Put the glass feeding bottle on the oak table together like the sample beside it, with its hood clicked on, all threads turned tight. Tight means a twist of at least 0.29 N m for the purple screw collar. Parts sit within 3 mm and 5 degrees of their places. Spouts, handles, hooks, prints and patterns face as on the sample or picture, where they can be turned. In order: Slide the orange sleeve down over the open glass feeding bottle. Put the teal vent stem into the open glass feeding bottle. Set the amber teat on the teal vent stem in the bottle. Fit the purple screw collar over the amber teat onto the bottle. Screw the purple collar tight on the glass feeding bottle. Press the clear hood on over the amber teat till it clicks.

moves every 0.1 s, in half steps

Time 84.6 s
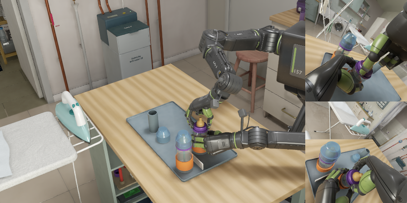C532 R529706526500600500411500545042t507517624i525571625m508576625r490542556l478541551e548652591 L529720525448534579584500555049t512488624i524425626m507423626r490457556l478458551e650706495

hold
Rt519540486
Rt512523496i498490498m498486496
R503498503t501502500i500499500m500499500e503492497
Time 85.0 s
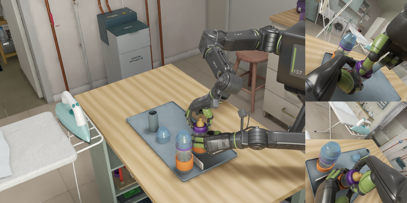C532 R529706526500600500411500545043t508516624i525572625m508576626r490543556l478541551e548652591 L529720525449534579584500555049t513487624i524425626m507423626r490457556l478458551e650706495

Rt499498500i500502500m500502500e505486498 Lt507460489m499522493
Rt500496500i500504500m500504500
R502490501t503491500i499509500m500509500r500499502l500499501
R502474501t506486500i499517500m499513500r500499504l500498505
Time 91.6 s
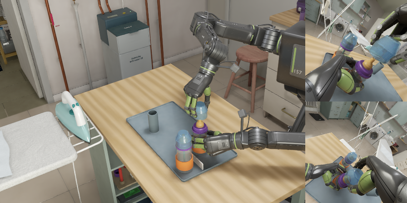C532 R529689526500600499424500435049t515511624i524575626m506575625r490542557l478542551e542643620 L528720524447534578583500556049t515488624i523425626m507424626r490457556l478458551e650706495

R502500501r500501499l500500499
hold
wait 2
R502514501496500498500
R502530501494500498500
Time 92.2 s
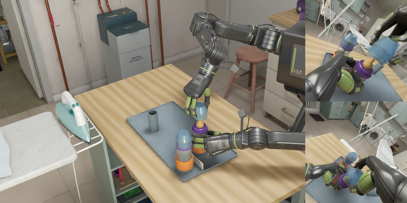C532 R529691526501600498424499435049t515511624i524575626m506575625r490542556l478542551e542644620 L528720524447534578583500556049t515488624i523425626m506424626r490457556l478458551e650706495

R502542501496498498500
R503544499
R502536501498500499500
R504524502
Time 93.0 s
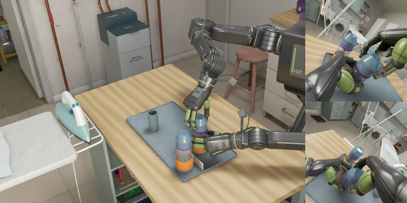C532 R529703526502600495424499435051t515510624i524576626m506576626r490542556l478542551e540650621 L528720524447534578583500556049t515488624i523425626m506424626r490457556l478458551e650706495

hold
R504502502t502524497i499489498m500489498r500500501l501500501
R504506502t503539491i498482495m500483494
R504516500503500499500t504545487i498479494m499479493
R503526499505500498500t504546487i498478494m499478493r500501500e500504489
R502536501506500496500e499506491
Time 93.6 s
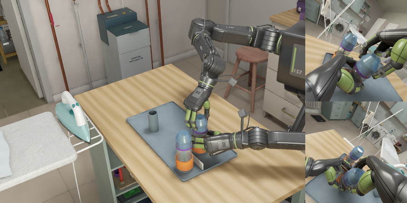C532 R529704526503600496424499435049t515510624i524574625m506575625r490542557l479542552e540650621 L528720524447534578583500556049t515488624i523425626m506424626r490457556l478458551e650706495

R501542503506500496500m500478493r500501499l500500499
R503544503
R503540503
R503524503503500499500
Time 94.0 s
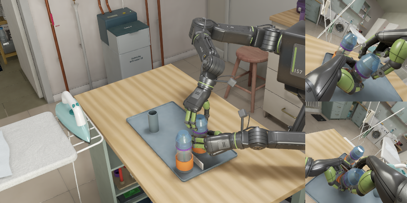C532 R528704526504600496424500435049t515510624i524573625m507574624r490543556l478542551e540650620 L529720524447534578583500556049t514487624i523425626m506423626r490457556l478458551e650706496

R505508504499500502500
R505498504
R506492502499500502500
R504490502
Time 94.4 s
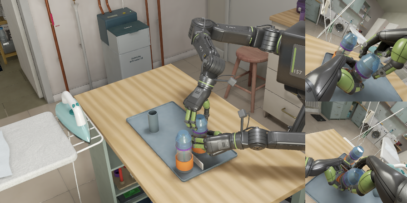C532 R529703526503600496424500435049t515510624i525574625m507575625r490543556l478542551e540650621 L528720524447534578583500556049t515488624i523425625m507424626r490457556l478458551e650706495

hold
hold
Rt504545487m498477492
hold
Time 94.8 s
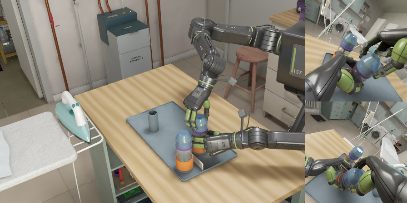C532 R529703526503600496424499435049t515510624i525574625m506575625r490543556l478542551e540650621 L528720524447534578583500556049t515488624i523425625m507424626r490457556l478458551e650706495

R504494500
Lt505459488
hold
Rt503535492i498483496m500482494 Lt503468493i498515497m499516495
R504496502t501512499i499494499m500494498 Lt501489499i499505499m500506499
R502498501t500499500i500501500m500501500 L504498500t500501500i500499500m500499500
Rt500497500i500503500m500503500 L506498496t500503500i500497500m500497500
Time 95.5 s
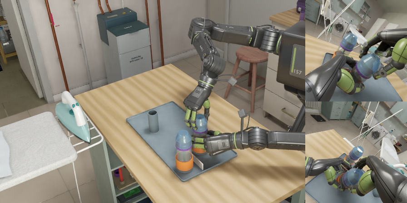C532 R529703526503600496424499435052t515509624i524575625m506576626r490543556l478542551e540650621 L528720524447534578583500556051t515490624i523424626m507423626r490457556l478458551e650706495

Rt500496500i500505500m500505500 L508496492t500504500i500495500m500495500
R504488500t500488499i500517500m500517499r500498503l500498504 L517492481t500512499i500484499m500484499r500502504l500501503
R504474500t500490500i499518500m500516500l500499503 L528488466t500509500i500486500m500487500r500501503
R503450499t500494500i499512500r500498507l501498506 L536480452t500504500i500491500m500492500r500502507l501502506
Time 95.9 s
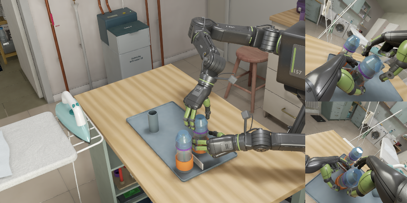C532 R529700526502600496424499435077t515499624i524591626m506590625r490542558l478540553e540649621 L531719520447534578583500556075t515500624i523411625m507410626r490458559l478459553e653706493

R505432504t500501500i499503500r500500504e508470501 L538474447r500500504l500501503
R518428519m501500500r500499503l500500503e509468515 L536472452t500497500r500500504
R532434533r500500502l500500502e508472527 L529474462r500500502l500500502
R534450538l500500502 L520480474r500500502
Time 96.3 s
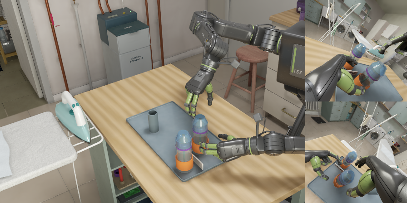C532 R532686530502600496424499435079t515500624i524594626m506594626r490541563l478540557e542643625 L539714509447534578583500556075t515498624i523409626m507409626r490459563l478460556e660705488

R531466535r500500502 L513486484r500500502
R523482523r500500502 Lr500500502l501500502
R514488513l500500501 Lr500501501
R508494506 Lr500501501
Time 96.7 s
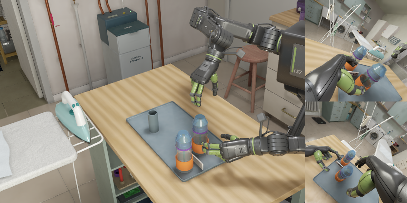C532 R537681535502600496424499435079t515500624i524594626m507593626r490541565l478539559e542641630 L540713507447534578583500556074t515498624i523409626m507409626r490459566l479461559e661705487

hold
hold
hold
hold
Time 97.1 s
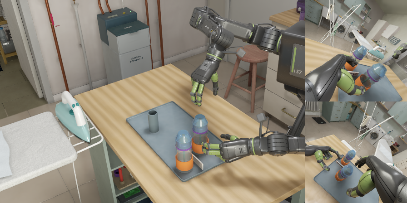C532 R537681535502600496424499435079t515500624i524594626m507593626r490541566l478539560e542641630 L540713507447534578583500556074t515498624i523409626m507409626r490460566l479461559e661705487

hold
hold
hold
hold
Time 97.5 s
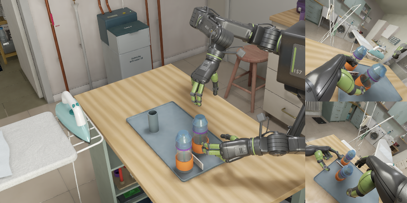C532 R537681535502600496424499435079t515500624i524594626m507593626r490541566l478539560e542641630 L540713507447534578583500556074t515498624i523409626m507409626r490460566l479461559e661705487

done
